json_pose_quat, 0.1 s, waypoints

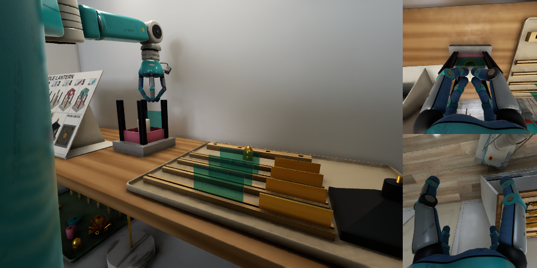R 354 -246 1051, 0 0 -100, 50 86 0, 126, tips 0 -73 123, 72 0 123, 0 72 123, -72 0 123. L 412 695 972, 0 0 -100, 91 -42 0, 12, tips 0 12 123, 12 0 123, 0 -13 123, -13 0 123. Base. Head 51 12. Camera 136 73 984, 61 76 -21, 78 -63 0
{"right": {"position": [0.354, -0.246, 1.051], "rotation": [0.001, 0.262, 0.965, 0.000], "gripper": 0.126, "thumb": [0.000, -0.073, 0.123], "index": [0.072, 0.000, 0.123], "middle": [0.000, 0.072, 0.123], "ring": [-0.072, 0.000, 0.123]}, "left": {"position": [0.412, 0.695, 0.972], "rotation": [0.001, -0.843, -0.538, -0.002], "gripper": 0.012, "thumb": [0.000, 0.012, 0.123], "index": [0.012, 0.000, 0.123], "middle": [0.000, -0.013, 0.123], "ring": [-0.013, 0.000, 0.123]}, "base": [0.000, 0.000, 0.000], "head": [0.895, 0.213]}

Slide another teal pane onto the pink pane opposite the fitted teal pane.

{"right": {"position": [0.353, -0.246, 1.051], "rotation": [0.000, 0.258, 0.966, -0.002]}, "left": {"position": [0.415, 0.665, 1.001], "rotation": [0.002, -0.843, -0.538, -0.001], "gripper": 0.015, "thumb": [0.000, 0.014, 0.123], "index": [0.015, 0.000, 0.123], "middle": [0.000, -0.014, 0.123]}, "head": [0.891, 0.212]}
